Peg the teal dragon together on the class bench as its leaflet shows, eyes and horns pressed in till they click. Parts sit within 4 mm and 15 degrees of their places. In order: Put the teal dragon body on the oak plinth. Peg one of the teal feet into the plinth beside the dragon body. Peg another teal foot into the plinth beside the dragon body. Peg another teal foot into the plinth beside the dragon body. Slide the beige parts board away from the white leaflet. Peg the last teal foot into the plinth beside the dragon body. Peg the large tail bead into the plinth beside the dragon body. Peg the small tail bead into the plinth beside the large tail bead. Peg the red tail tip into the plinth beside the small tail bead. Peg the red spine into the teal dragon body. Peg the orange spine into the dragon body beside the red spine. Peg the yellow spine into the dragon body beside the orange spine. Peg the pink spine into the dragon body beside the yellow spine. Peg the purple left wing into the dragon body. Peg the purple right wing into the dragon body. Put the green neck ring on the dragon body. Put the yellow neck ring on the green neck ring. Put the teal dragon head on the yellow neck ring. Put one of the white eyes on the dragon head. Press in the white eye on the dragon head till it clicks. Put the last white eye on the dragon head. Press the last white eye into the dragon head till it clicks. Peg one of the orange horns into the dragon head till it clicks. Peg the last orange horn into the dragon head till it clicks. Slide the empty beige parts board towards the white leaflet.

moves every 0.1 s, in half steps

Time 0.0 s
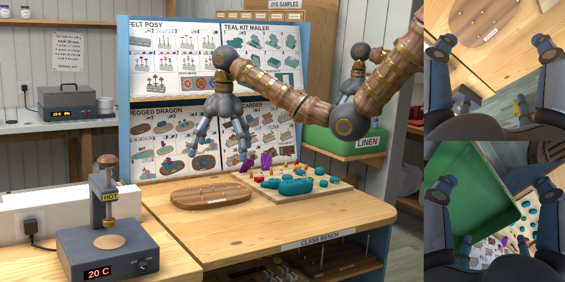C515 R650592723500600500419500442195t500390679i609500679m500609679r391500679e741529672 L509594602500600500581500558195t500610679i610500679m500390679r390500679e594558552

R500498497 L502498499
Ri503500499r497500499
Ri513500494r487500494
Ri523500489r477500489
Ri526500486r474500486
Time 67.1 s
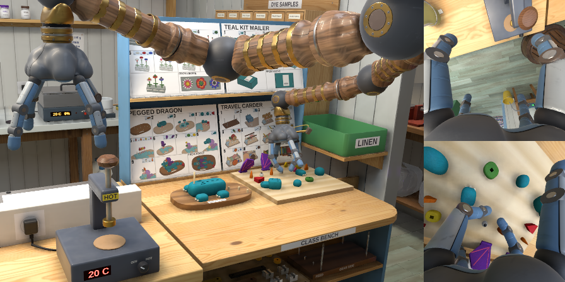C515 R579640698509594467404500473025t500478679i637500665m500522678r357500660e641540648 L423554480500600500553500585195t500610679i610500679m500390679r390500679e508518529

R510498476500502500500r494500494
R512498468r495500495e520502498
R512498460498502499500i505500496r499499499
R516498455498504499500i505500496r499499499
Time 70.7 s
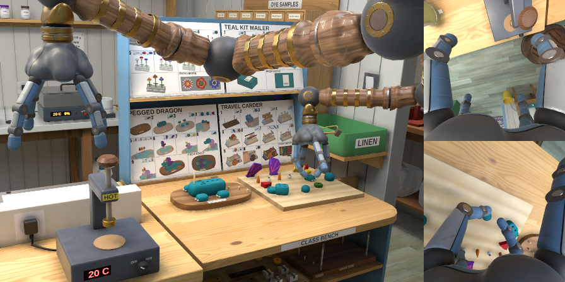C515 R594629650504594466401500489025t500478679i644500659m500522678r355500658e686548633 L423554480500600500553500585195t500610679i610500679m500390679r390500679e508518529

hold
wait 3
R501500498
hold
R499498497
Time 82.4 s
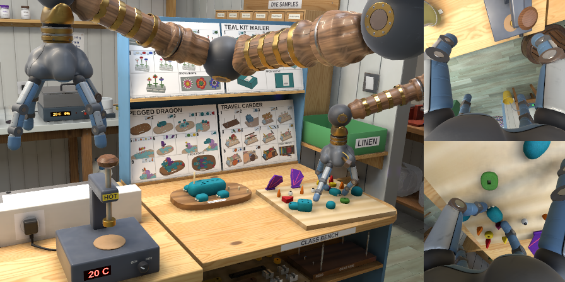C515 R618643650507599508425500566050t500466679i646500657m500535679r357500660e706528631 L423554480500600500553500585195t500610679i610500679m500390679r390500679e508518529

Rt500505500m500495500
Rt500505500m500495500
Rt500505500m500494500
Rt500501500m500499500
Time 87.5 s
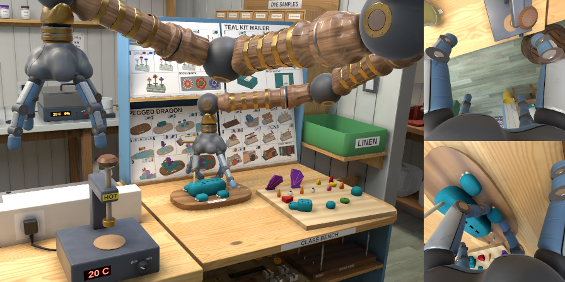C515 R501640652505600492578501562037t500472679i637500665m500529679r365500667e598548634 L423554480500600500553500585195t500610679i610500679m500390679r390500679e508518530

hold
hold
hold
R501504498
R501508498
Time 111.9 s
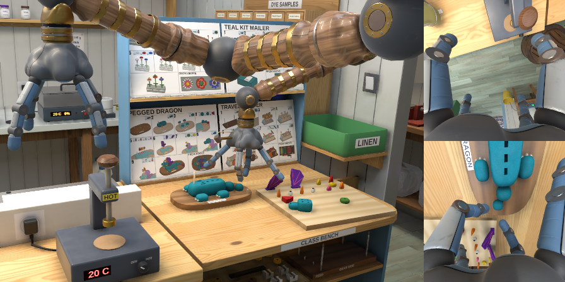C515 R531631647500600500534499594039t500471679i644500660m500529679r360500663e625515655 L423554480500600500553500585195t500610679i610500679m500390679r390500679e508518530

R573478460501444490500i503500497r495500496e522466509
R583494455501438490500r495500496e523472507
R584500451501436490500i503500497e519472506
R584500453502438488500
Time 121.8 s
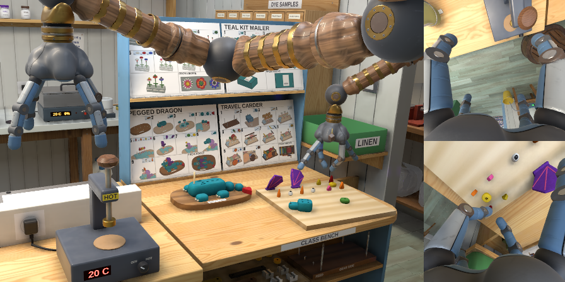C515 R619631680501600501449499586019t500480678i644500659m500519678r359500662e695498645 L423554480500600500553500585195t500610679i610500679m500390679r390500679e507518529

R531518509500484500500t500501500i495500504r501500501e508516494
R516508503502492501500i495500504r499500499e500504500
R505502497i496500503e495506503
Rt500499501i507500494m500502501r495500495e495504503
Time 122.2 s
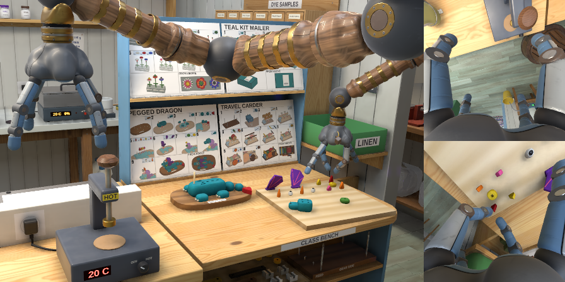C515 R622633681501600502444499583017t500481678i638500664m500518678r359500662e697499644 L423554480500600500553500585195t500610679i610500679m500390679r390500679e507518529

hold
Ri507500494
hold
hold
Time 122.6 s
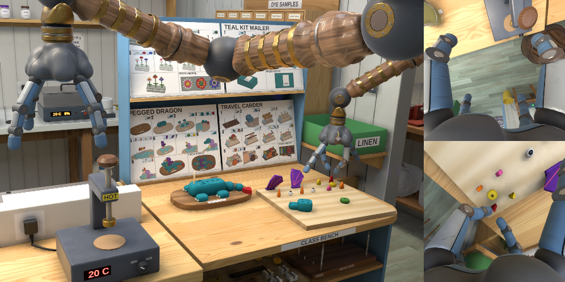C515 R622633681501600502444499583020t500480679i646500658m500520678r354500657e697499644 L423554480500600500553500585195t500610679i610500679m500390679r390500679e507518529

R501512498497500501500
R501528498
R503536497
R503534499500500500500t500503500m500498501
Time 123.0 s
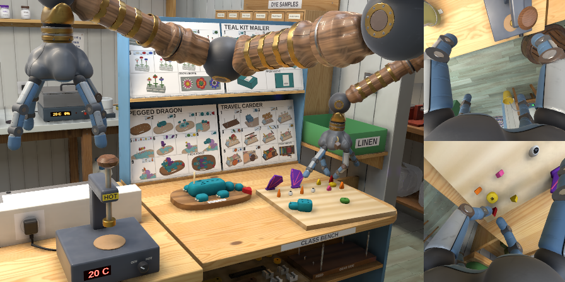C515 R622639681500600500444500583020t500480679i646500658m500520678r354500657e696504644 L423554480500600500553500585195t500610679i610500679m500390679r390500679e507518529

R501530496t500505500m500496501
R501520496t500505500m500495500e488514505
R501510496t500505500m500494500
Rt500505500m500494500
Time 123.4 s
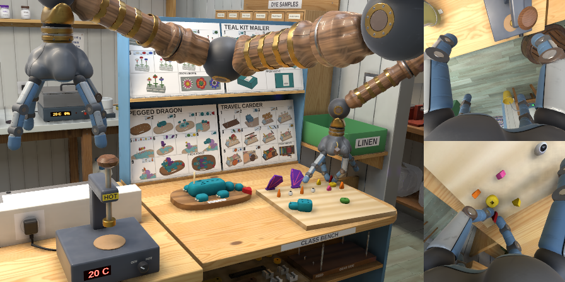C515 R622644681500600500444500583010t500485679i646500658m500515679r354500657e695507644 L423554480500600500553500585195t500610679i610500679m500390679r390500679e507518529

Rt500505500m500494500
Rt500502500m500498499
Rt500502498i498500502m500496497r503500503
Ri495500504r504500504
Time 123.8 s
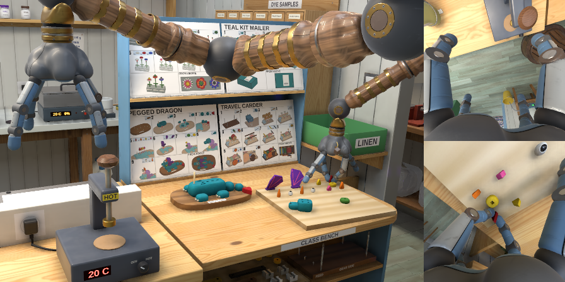C515 R622644681500600500444500583006t500487679i645500658m500513679r355500658e695507644 L423554480500600500553500585195t500610679i610500679m500390679r390500679e507518529

Ri494500505r505500505
Ri494500505r506500505
R501492498i496500504r504500503
R501474498i497500503r501500501
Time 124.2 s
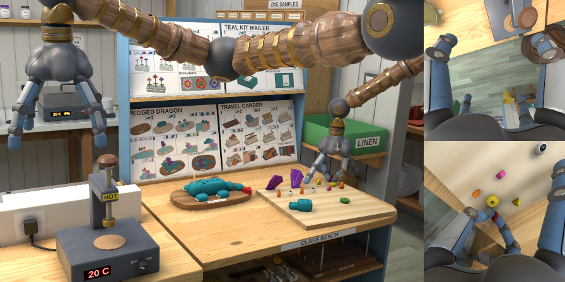C515 R622643681500600500444500583006t500487679i639500663m500513679r361500664e695507644 L423554480500600500553500585195t500610679i610500679m500390679r390500679e507518529

R501454496r502500501
R501430496i501500499
R499414497r501500500e509444499
R494404494r501500501e504436501
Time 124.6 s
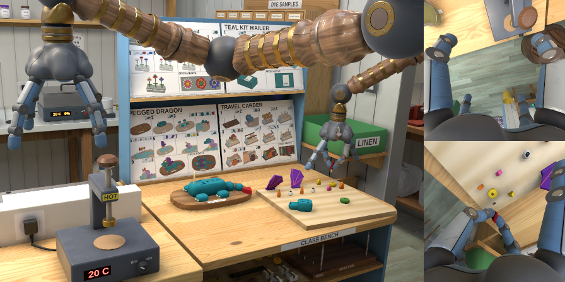C515 R621627681500600501444499583006t500487679i639500663m500513679r363500664e698497643 L423553480500600500553500585195t500610679i610500679m500390679r390500679e507518529

R482404490i499500500e495438503
R454426479e477460512
R423452470i497500502e452480525
R407478463e435502534
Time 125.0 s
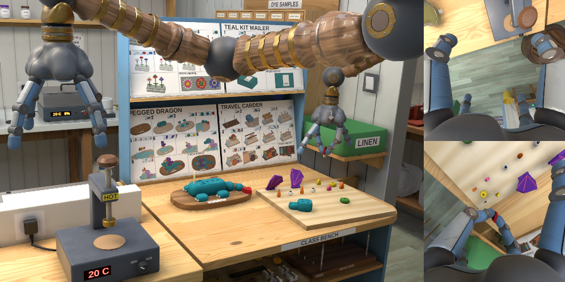C515 R612613677500600501444499583006t500487679i637500664m500513679r363500665e694486645 L423553480500600500553500585195t500610679i610500679m500390679r390500679e507518529

R401494461498502499500e428512536
R401498461e424514535
R404500460e421518532
R404498458e420524528
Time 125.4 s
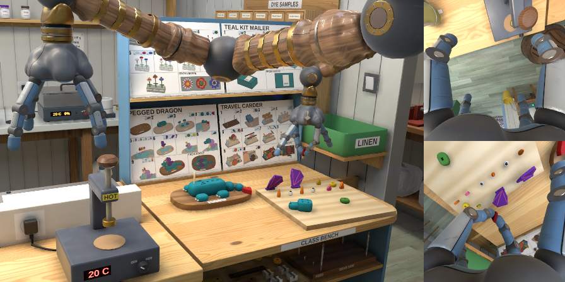C515 R590613669500600500445500584006t500487679i636500665m500513679r364500665e678489652 L423554480500600500553500585195t500610679i610500679m500390679r390500679e508518529

R404496460501502503500e417520525 Le497506497
R403496462e416518522
R403496462e408520520 Le500496500
R402500459e407522515
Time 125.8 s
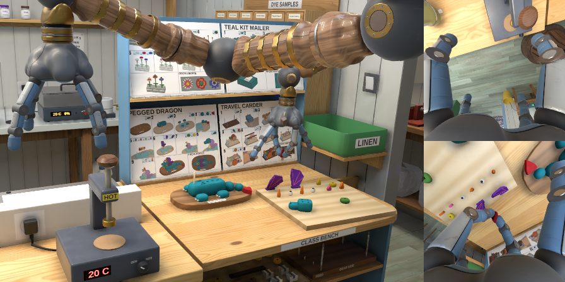C515 R565613660500600500446500584006t500487679i636500665m500513679r364500665e660492657 L423554480500600500553500585195t500610679i610500679m500390679r390500679e507519529

R401496461500502500500
R404498460
R404498460e405522502
R403498462501500503500e404520498
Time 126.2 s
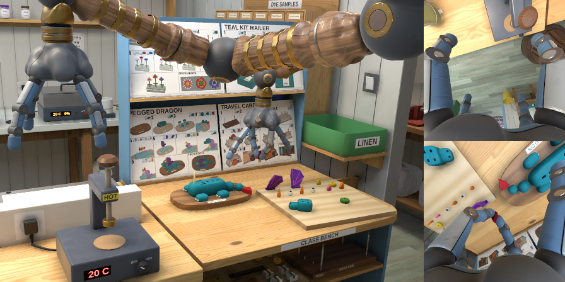C515 R543613652500600500447500585006t500487679i636500665m500513679r364500665e640497659 L423554480500600500553500585195t500610679i610500679m500390679r390500679e508518529

R403496462m499497499e404516493
R404498460502502501500e399520488
R404496460e398518483
R404498460e402520478
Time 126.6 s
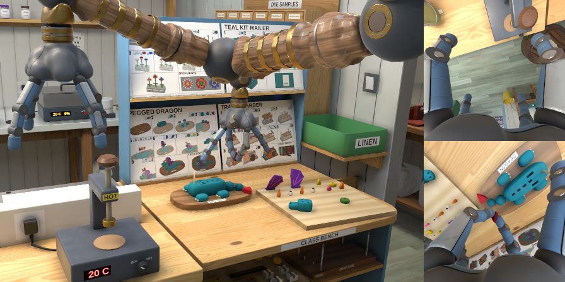C515 R521613644501600500448500585006t500487679i636500665m500513680r364500665e619500656 L423554480500600500553500585195t500610679i610500679m500390679r390500679e508518529

R403498462501502503500e406524473
R406508460e401524467
R413522463
R430536470
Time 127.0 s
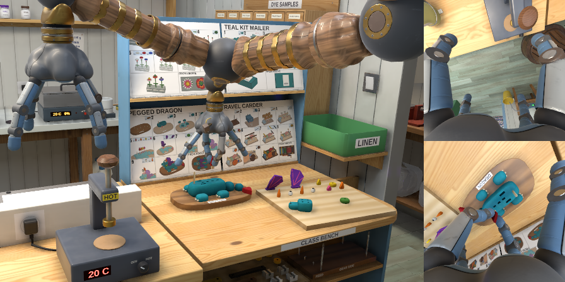C515 R501616636500600500449500586006t500487679i636500665m500513680r364500665e599505650 L423554480500600500553500585195t500610679i610500679m500390679r390500679e508519530

R452546479
R474546488
R491534495
R499516497
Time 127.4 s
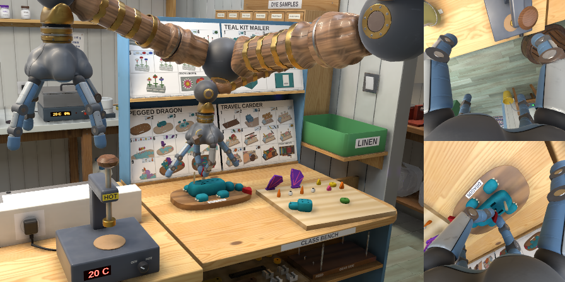C515 R495625634500600501449500586006t500487679i636500665m500513680r364500665e591512645 L423554480500600500553500585195t500610679i610500679m500390679r390500679e508518530

hold
R503498499
hold
R501498498500502500500
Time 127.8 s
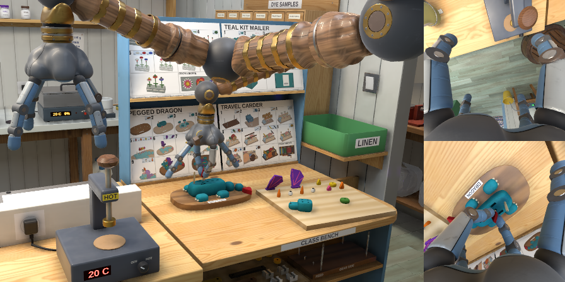C515 R495626634500600501449499586006t500487679i636500665m500513680r364500665e591513645 L423554480500600500553500585195t500610679i610500679m500390679r390500679e508518530

hold
R501498496
hold
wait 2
R503500499504496501500e487498494
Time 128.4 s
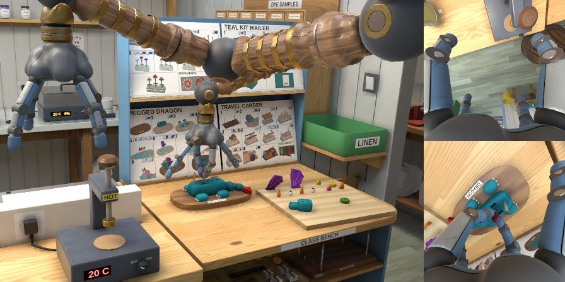C515 R495626634500600501449499586006t500487679i636500665m500513680r364500665e591513645 L423554480500600500553500585195t500610679i610500679m500390679r390500679e508518530

R501504498506492502500
R501504498506492502500
R501504496506492502500
R501504498
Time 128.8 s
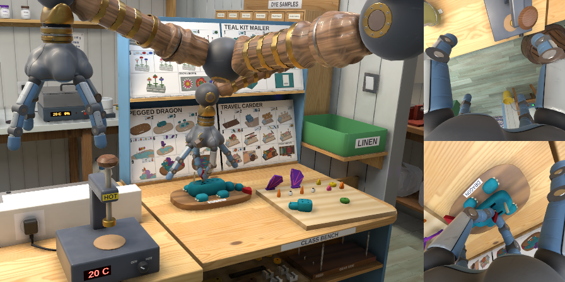C515 R495627634498600505444495583006t500487679i636500665m500513680r364500665e590512645 L423554480500600500553500585195t500610679i610500679m500390679r390500679e508518530

R503504499502498501500
R502506501
R502504501
R503502499
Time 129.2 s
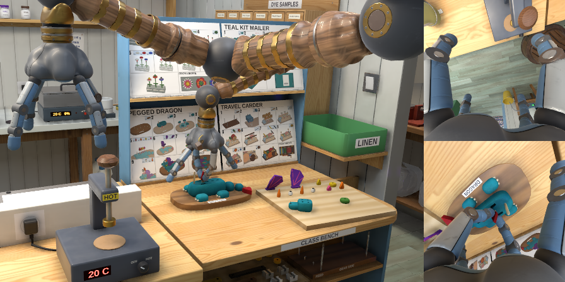C515 R495629634498600506443494582006t500487679i636500665m500513680r364500665e590513645 L423554480500600500553500585195t500610679i610500679m500390679r390500679e508518530

R501498496
R501498496
hold
hold
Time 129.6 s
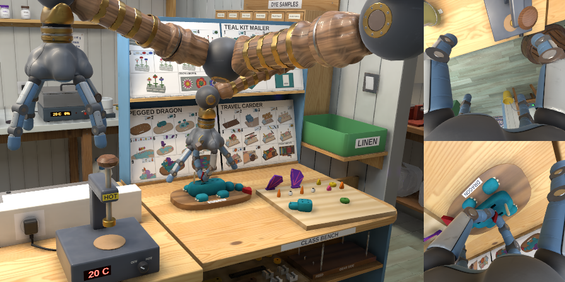C515 R495629634498600506443494582006t500487679i636500665m500513680r364500665e590513644 L423554480500600500553500585195t500610679i610500679m500390679r390500679e508518530

R501504498
R501508498
R503506499
R503502497
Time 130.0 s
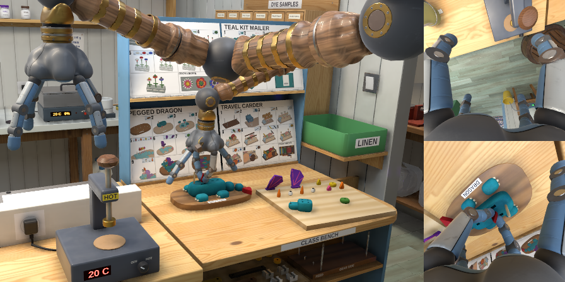C515 R495630635498600506444494582006t500487679i636500665m500513680r364500665e590514644 L423554480500600500553500585195t500610679i610500679m500390679r390500679e508518530

R501500496
hold
hold
Rt500502499m500497498
